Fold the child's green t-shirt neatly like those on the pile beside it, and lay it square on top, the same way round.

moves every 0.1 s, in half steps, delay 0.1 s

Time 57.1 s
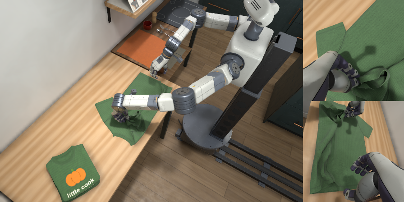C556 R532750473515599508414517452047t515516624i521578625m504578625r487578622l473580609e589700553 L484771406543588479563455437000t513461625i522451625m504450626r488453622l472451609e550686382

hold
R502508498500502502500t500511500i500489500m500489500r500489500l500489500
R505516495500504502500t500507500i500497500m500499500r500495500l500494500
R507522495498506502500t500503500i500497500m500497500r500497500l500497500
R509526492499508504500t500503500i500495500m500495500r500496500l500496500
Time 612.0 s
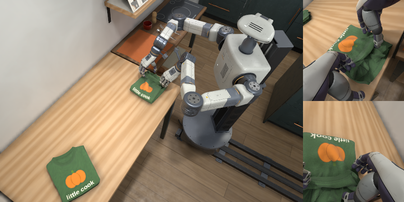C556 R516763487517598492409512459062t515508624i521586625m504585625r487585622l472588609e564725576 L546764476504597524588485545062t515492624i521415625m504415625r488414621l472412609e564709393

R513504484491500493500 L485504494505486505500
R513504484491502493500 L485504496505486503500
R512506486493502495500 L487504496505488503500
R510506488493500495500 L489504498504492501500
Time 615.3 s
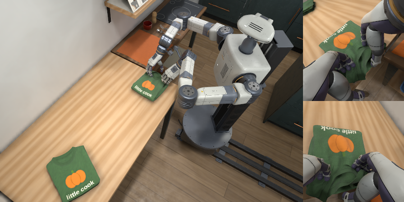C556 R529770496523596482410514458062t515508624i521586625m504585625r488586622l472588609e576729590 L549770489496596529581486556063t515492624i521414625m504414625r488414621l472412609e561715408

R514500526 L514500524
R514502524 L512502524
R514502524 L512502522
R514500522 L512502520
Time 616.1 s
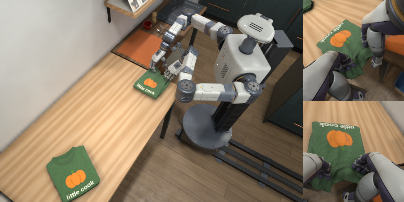C556 R534770505523596482410514458062t515508624i521586625m504585625r488586622l472588609e584728597 L553771498496596529581486556063t515492624i521414625m504414625r488414621l472412609e560716417

R506500511 L506500509
R503500506 L503500506
hold
hold
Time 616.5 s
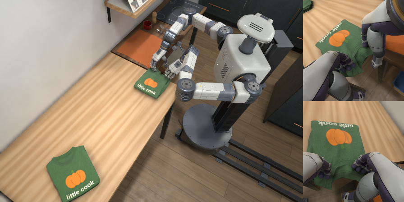C556 R535770507523596482410514458062t515508624i521586625m504585625r487586622l472588609e586727599 L554771499496596529581486556063t515492624i521414625m504414625r488414621l472412609e560716419

hold
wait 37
R500486502 L500486502
R502470502 L502470502e498478502
R503462504 L503462504
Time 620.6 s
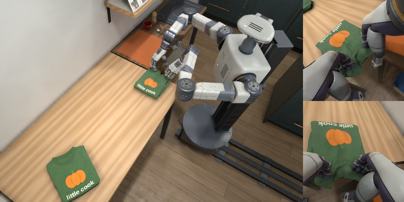C556 R536767507524596482410515458062t515508624i521586625m504585625r487586622l472588609e586726599 L554768499496596529581486556063t515492624i521414625m504414625r488414621l472412609e560714419

R503464504 L503464504
R498468502496502501500 L500474500498504502500
R494472499494504501500 L497482494497508505500
R494472499492506501500 L497486492497510505500
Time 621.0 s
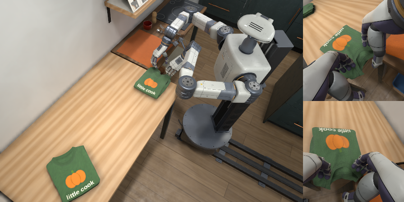C556 R535761508523595480410513459062t515508624i521586625m504585625r487586622l472588609e586724600 L554762499496596528583488554063t515492624i521414625m504414625r488414621l472412609e560711419

R494470499490506502500 L496486490497512507500
R492468499490506502500 L496484490495514507500
R490464500488506502500 L496482488495514509500
R489462498488508502500 L494482489495516509500
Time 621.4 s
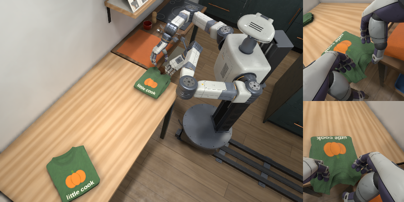C556 R534754507520594472408509463062t515508624i521586625m504585625r487586622l472588609e587723601 L554759497493596526588494547063t515492624i521414625m504414625r488414621l472412609e560707416

R489460498488508502500 L494482487493516509500
R487456494486508502500 L491482485493518509500
R487456492486510502500 L491482483494518511500
R484454490486510502500 L490482479494520511500
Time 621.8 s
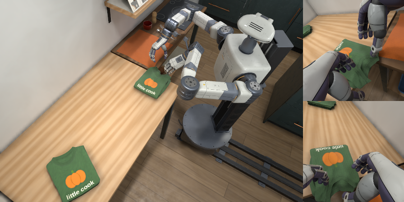C556 R531746506517592464406505467062t515508624i521586625m504585625r487586622l472588609e588722601 L552756495490597523593501537063t515492624i521414625m504414625r488414621l472412609e561704413

R484454487484510503500 L490484479494520511500
R483454485484510503500 L486486476494520511500e510474464
R483454483484510503500e489490496 L486488476494520511500e510478462
R483454481484510501500 L484488476494522511500e511484458
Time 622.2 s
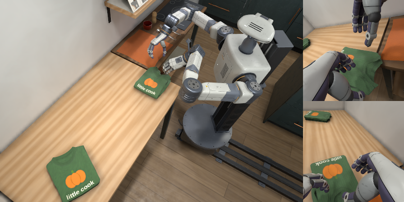C556 R527735502512587452403499475062t515508624i521586625m504585625r487586622l472588609e586720600 L549752489485597520597511521063t515492624i521414625m504414625r488414621l472412609e563699404

R482454477482510503500 L484492474494522511500
R482456475482510503500 L481494473492522513500
R482456475484510503500 L482496475492522513500
R481456473484510503500 L482500475494522513500
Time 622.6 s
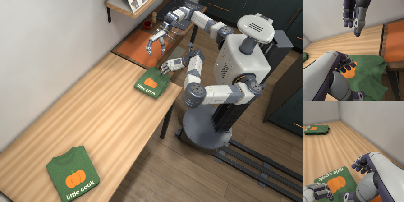C556 R523726497507580441402495482062t515508624i521586625m504585625r487586622l472588609e583719598 L545751484479596518598521504063t515492624i521414625m504414625r488414621l472412609e565697395

R481458471484510503500 L482502475494520511500
R483462470484510503500 L482504475494520511500
R483462470484510503500 L482504479494520511500
R485464472484510503500 L483508481494520511500
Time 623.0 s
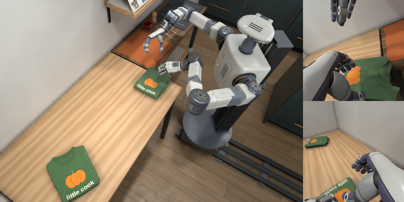C556 R520718491501574433401492489062t515508624i521586625m504585625r487586622l472588609e579719595 L541751480474595517596528491063t515492624i521414625m504414625r488414621l472412609e567697388

R487466472484510503500 L483510483494520511500e515500469
R487468472486510502500 L483510483494518511500
R487470472486508502500 L483510483495516509500
R487472474488508502500 L485512484495516509500
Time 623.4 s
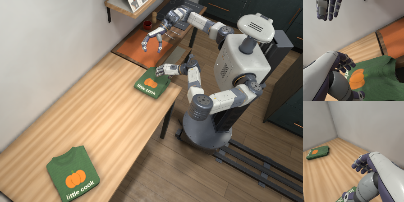C556 R516711485495567426401489497062t515508624i521586625m504585625r487586622l472588609e575718591 L538753476469594517591534477063t515492624i521414625m504414625r488414621l472412609e570698381

R488474478488508502500 L486510486495516509500
R490476477488506502500 L488510488495514507500
R490480479490506502500 L488508490497512507500
R491482481492506501500 L490508489497512507500
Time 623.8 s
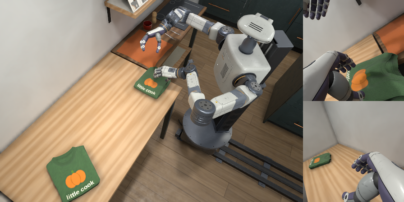C556 R514705480491560421401488502062t515508624i521586625m504585625r487586622l472588609e571718587 L535755473466592517586538466063t515492624i521414625m504414625r488414621l472412609e573699376

R493484485492506501500 L492508491497510507500
R496488490 L495506495
hold
hold
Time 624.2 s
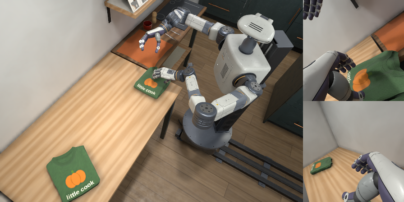C556 R513702477488557419401488506062t515508624i521586625m504585625r487586622l472588609e569718584 L533756472463591517582541461063t515492624i521414625m504414625r488414621l472412609e575701373

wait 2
Lt505498501i500497500
Lt529483499i501484498m500490501r500496500l500499500
Lt551458487i503461488m500467498r499480499l498494498
Lt549437469i504453478m500446487r497460491l494484493
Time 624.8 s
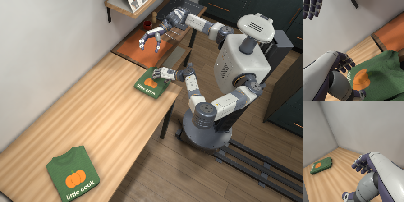C556 R513702477488557419401487506062t515508624i521586625m504585625r487586622l472588609e569718584 L533756472463591517583541461062t534483625i522404624m504408626r487411622l472411609e575701373

Lt520428456i504467481m501451481r496454482l490473483
Lt491442461i502484487m501471483r496465479l491475481
Lt482468478i501493493l494484486
Lt490490493i501494493m500493492r499492492
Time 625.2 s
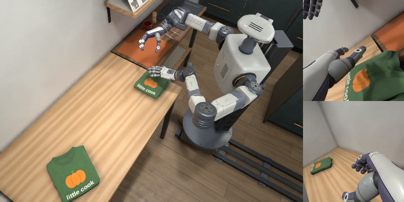C556 R513702478488557419401487506062t515508624i521586625m504585625r487586622l472588609e569718584 L533756472463591517583541461035t571409581i526363604m504354610r483363606l463386595e575701373

Lt494497499l499496495
L500504500t495496498m500496496l499498497
L498514500t497498499i500499499
L496524501t498500501
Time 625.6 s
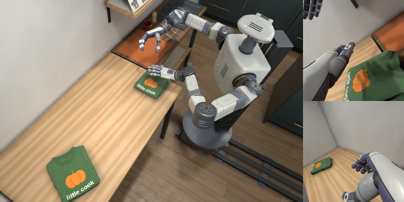C556 R513702478488557419401487506062t515508624i521586625m504585625r487586622l472588609e569718584 L533757472463591517583541461029t557396573i527357597m504346602r482355598l460378586e574702373

L496530503t501501502e494516503
L496536503t500500501e493522507
L496540503e493526505
L494542501e493530507
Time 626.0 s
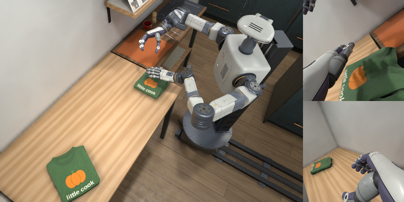C556 R513702478488557419401488506062t515508624i521586625m504585625r487586622l472588609e569718584 L532763472463591517583541461030t557396574i527357597m504346602r482355598l460377585e573707374

L496546503500502500500e495534505
L496544503e495530507
L496544503
L494540501
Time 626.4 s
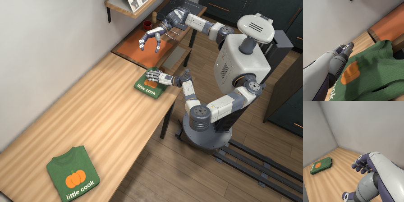C556 R513702477488557419401488506062t515508624i521586625m504585625r487586622l472588609e569718584 L532771473464591518582540460030t556396574i527357597m504346602r482355598l460377585e572711375

L496538501
L496534501
L498530502
L498520500
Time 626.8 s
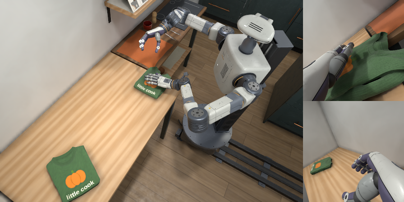C556 R513702477488557419401487506062t515508624i521586625m504585625r487586622l472588609e569718584 L531780473463591518582541460030t556396574i527357597m504346602r482355598l460377585e572719376

hold
L500502500
hold
hold
L500502500
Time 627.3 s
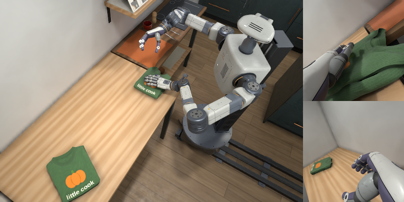C556 R513702478488557419401487506062t515508624i521586625m504585625r487586622l472588609e569718584 L531782473463591518582541460030t556396574i527357597m504346602r482355598l460377585e572720376

L500510500
L500516500
L500516500
L498512500
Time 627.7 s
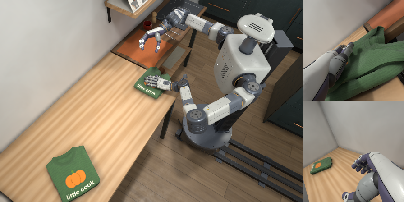C556 R513702478488557419401488506062t515508624i521586625m504585625r487586622l472588609e569718584 L531784473464591518582541460030t556396574i527357597m504346602r482355598l460377585e572722376

L500508500
L500506500
L500506500
hold
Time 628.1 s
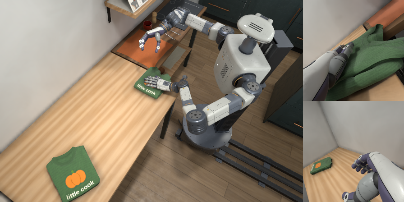C556 R513702478488557419401487506062t515508624i521586625m504585625r487586622l472588609e569718584 L530786473463591518582541460030t556396574i527357597m504346602r482355598l460377585e572723376

L500504500
L500504500
L500504500
L500504500
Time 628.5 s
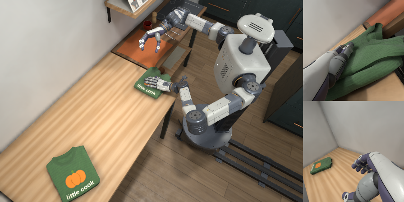C556 R513702478488557419401487506062t515508624i521586625m504585625r487586622l472588609e569718584 L530787473464591518582541460030t556396574i527357597m504346602r482355598l460377585e572724376

L500504500
L500504500
L500504500
L500504500
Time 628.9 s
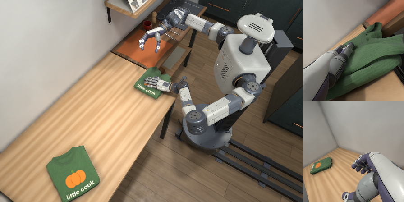C556 R513702478488557419401487506062t515508624i521586625m504585625r487586622l472588609e569718584 L530787473463591518582541460030t556396574i527357597m504346602r482355598l460377585e572724376

L500506500
hold
hold
hold
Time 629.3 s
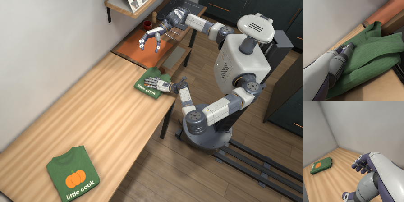C556 R513702478488557419401487506062t515508624i521586625m504585625r487586622l472588609e569718584 L530788473463591518582541460030t556396574i527357597m504346602r482355598l460377585e572725376

hold
L500502500
hold
L500504500
L500504500
L500504500
L500504500
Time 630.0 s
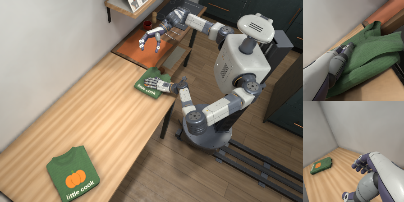C556 R513702478488557419401487506062t515508624i521586625m504585625r487586622l472588609e569718584 L530789473463591518582541460030t556396574i527357597m504346602r482355598l460377585e572726376

L500504500
hold
L500502500
hold
L500504500
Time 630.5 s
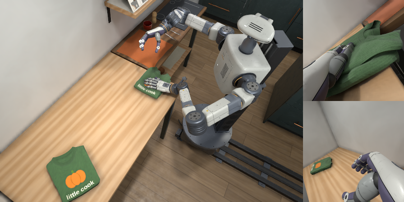C556 R513702478488557419401487506062t515508624i521586625m504585625r487586622l472588609e569718584 L531789473463591518582541460030t556396574i527357597m504346602r482355597l460377585e572726376

hold
hold
hold
Lm500501501
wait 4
L500502500
L500504500
Ll501500500
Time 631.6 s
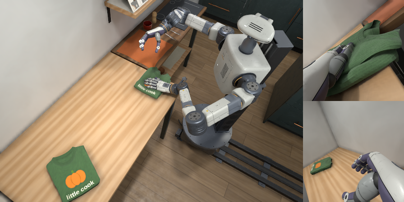C556 R513702478488557419401487506062t515508624i521586625m504585625r487586622l472588609e569718584 L531790473463591518582541460030t556396574i527356597m504346602r482355597l460377585e572726376

L495502493
L491502485i500501501
L487504480
L486504478m499501501r500501501l499500500
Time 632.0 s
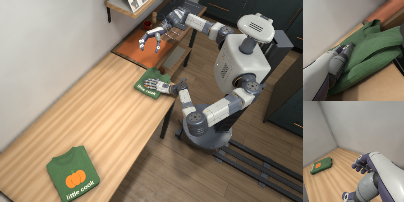C556 R513702478488557419401487506062t515508624i521586625m504585625r487586622l472588609e569718584 L529790471463591518582541460030t556396574i527357597m505346602r483355597l461377585e573726374

L484502474
L484502474t499500500r499501501
L481504473
L481504473500496498500
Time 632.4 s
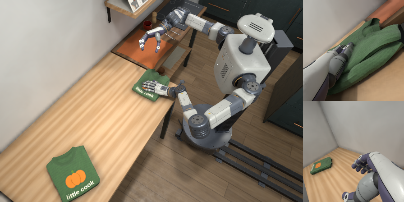C556 R513702478488557419401487506062t515508624i521586625m504585625r487586622l472588609e569718584 L527790467463591518582541460029t555396574i527357597m505347602r483355597l460377585e575726372

L477502471500494498500
L475502472502492498500
L473504472502492500500
L471504472500490498500t501500501
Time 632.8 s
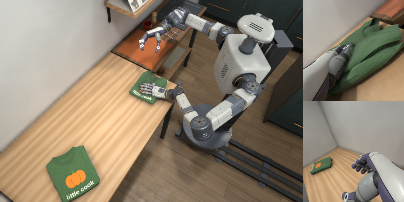C556 R513702478488557419401487506062t515508624i521586625m504585625r487586622l472588609e569718584 L521790461462591517583541464030t555396574i527357597m505346602r482355597l460377585e578725368

L469504471500490498500
L469502471500490498500
L467504471500490498500t501500500i499501502m499502501
L465504471500490498500t499500500
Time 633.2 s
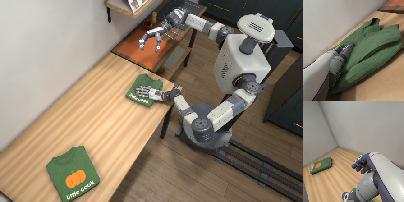C556 R513702478488557419401487506062t515508624i521586625m504585625r487586622l472588609e569718584 L515790455461591514586541469030t557397575i527356597m504347602r482355597l460377585e579725367

L463504470500490498500t499499500
L463504470500490498500i500501501m499501502l500501501
L458504468500488498500m499502503
L459504470500488498500t501500500m499501502l500500501
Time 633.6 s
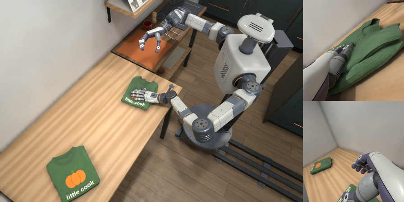C556 R513702478488557419401487506062t515508624i521586625m504585625r487586622l472588609e569718584 L509790450461591511587541474030t556396575i527357597m504347602r482355597l460377585e579725366

L457504471502488498500t499500500m499501502
L457504471502488498500t501500500
L455506471500490498500t497499500
L455506473500490498500t495498500
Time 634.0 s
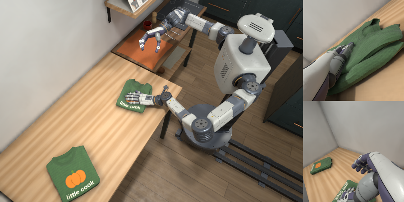C556 R513702478488557419401487506062t515508624i521586625m504585625r487586622l472588609e569718584 L500790444460591509589541481030t557397574i527356597m504347602r482355597l460377585e579725367

L453504473500488498500
L453504473500488498500t499500500l500500499
L455506473500490498500l500500499
L455506473502490498500t503501500l500500499
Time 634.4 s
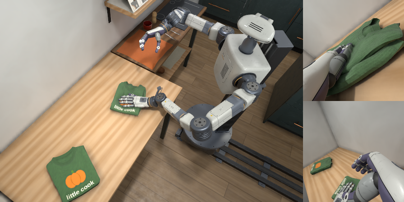C556 R513702478488557419401487506062t515508624i521586625m504585625r487586622l472588609e569718584 L491790439459591505590541487029t553395574i527356597m504347602r482355597l460378586e577726369

L455506475502488498500t503501500m499502501l500501499
L455506475500488498500l500501499
L458506477500490498500t501501500l500498495
L458506477502490498500r500501501l499496492
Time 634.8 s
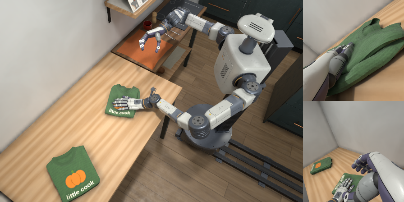C556 R513702478488557419401487506062t515508624i521586625m504585625r487586622l472588609e569718584 L481790433458591502591542494029t556396574i527356597m504347602r482355597l461379587e575727372

L458506479502492498500m499501501
L460506478500492498500t501500500l500499498
L460506480500490498500l500501503
L463506482500490498500
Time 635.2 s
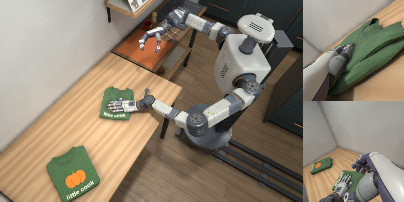C556 R513702478488557419401487506062t515508624i521586625m504585625r487586622l472588609e569718584 L473791429458591500591542499030t557397574i527356597m504347602r482355597l460376582e573728376

L464506482500492498500t499499500m499501502
L467506483502492498500
L467506483502492498500
L469506485502494498500t500500499i499501500
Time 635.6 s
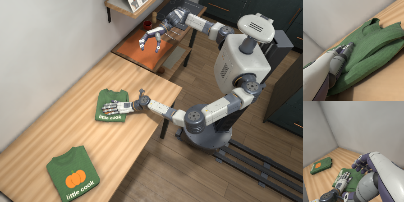C556 R513702478488557419401487506062t515508624i521586625m504585625r487586622l472588609e569718584 L467791426458591498591542504030t557396574i527356597m504347602r482355597l460377585e571728379

L471506485500494498500t499499500m500501502
L473506486500494498500t499500500
L476506488502494498500i500501501
L480506489t499500500
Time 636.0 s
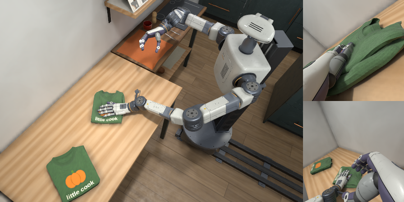C556 R513702478488557419401487506062t515508624i521586625m504585625r487586622l472588609e569718584 L460791422458591496590542508030t555396574i526357596m504346602r482355597l460377585e569729384

L487506494m500501501
L495506497499498496500
Lm500501500
hold
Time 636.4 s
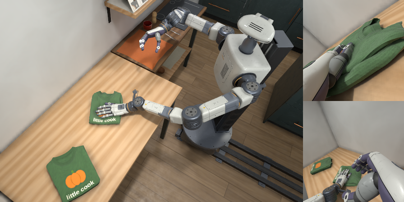C556 R513702478488557419401487506062t515508624i521586625m504585625r487586622l472588609e569718584 L459790422459591496591542508029t555396574i527357596m505347603r483355597l460377585e568729385

Lm499501499
Lt501500501i500501502m499501499
L500508500m499501499r499501501
Lm499501498
Lt501500500i500500501m499500497
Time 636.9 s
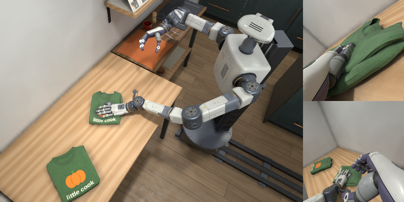C556 R513702478488557419401487506062t515508624i521586625m504585625r487586622l472588609e569718584 L459790422459591495591542508029t556396575i527357597m504347603r482356598l460377585e568729385

R497502496 L500508498t499500500m499498493
L501506496t499500500m499498495 B500500499
R499502492500498500500 L503506491502498498500t499500500m499497496 B500500498
R499500492 L502506488t498499500i500501501m500496498 B500500496
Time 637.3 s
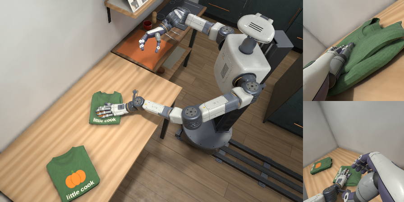C556 R513702477488557419401487506062t515508624i521586625m504585625r487586622l472588609e569718584 L459790421459591496591541509031t556397574i527356597m503345596r482355597l460377585e568730385

R498500488500498500500 L504506485t498499500m501502505 B500500495
R498500486500498500500 L505506481500496498500t499500500i500501500 B500500494
R499502484500496500500 L507506479t501500500i500501500 B500500493
R499502482 L508508476502496498500i499501499m500501502 B500500491
